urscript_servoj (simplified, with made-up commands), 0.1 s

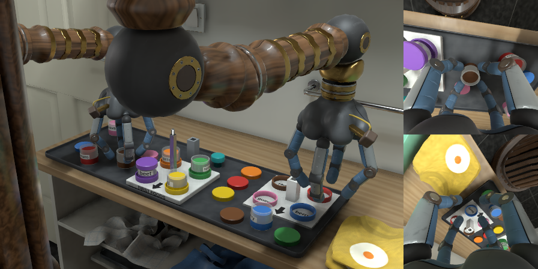R joints 18 -7 -3 99 0 -92 -105, 476 -343 123, 1 0 -100, 0 100 0, 62, tips 0 -41 179, 41 0 179, 0 41 179, -41 0 179. L joints -1 0 -5 81 0 -81 -35, 522 192 44, 0 0 -100, -74 67 0, 56, tips 0 38 179, 38 0 179, 0 -38 179, -37 0 178. Torso joints 763. Base. Camera -342 -539 571, 80 46 -39, 50 -86 1
right: servoj([0.3110, -0.1138, -0.0474, 1.7254, 0.0003, -1.6047, -1.8356])
right: rq_move(174)
right: set_thumb([0.000, -0.041, 0.179])
right: set_index([0.041, 0.000, 0.179])
right: set_middle([0.000, 0.041, 0.179])
right: set_ring([-0.041, 0.000, 0.179])
left: servoj([-0.0186, -0.0017, -0.0926, 1.4161, -0.0012, -1.4139, -0.6191])
left: rq_move(183)
left: set_thumb([0.000, 0.038, 0.179])
left: set_index([0.038, 0.000, 0.179])
left: set_middle([0.000, -0.038, 0.179])
left: set_ring([-0.037, 0.000, 0.178])
set_torso([0.763])
set_base([0.000, 0.000, 0.0000])

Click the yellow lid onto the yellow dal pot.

right: servoj([0.3087, -0.1146, -0.0516, 1.7239, -0.0003, -1.6028, -1.8205])
left: servoj([-0.0186, -0.0040, -0.0926, 1.4276, -0.0014, -1.4231, -0.6191])
left: rq_move(181)
left: set_thumb([0.000, 0.039, 0.179])
left: set_index([0.040, 0.000, 0.179])
left: set_middle([0.000, -0.039, 0.179])
left: set_ring([-0.039, 0.000, 0.178])
set_base([0.000, 0.000, -0.0001])
